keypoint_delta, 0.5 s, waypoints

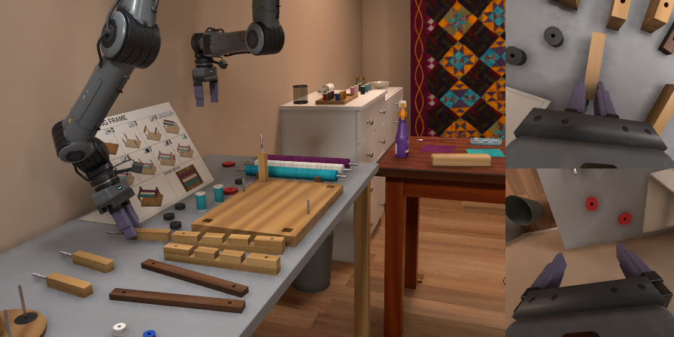R -180 226 1825, 0 100 0, -42 0 -91, 94. L -316 441 1120, 40 91 -10, -25 0 -97, 21. Base. Camera 1262, -2 26 97, 100 6 0

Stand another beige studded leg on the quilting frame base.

R500500500 L625395521459518585461507537
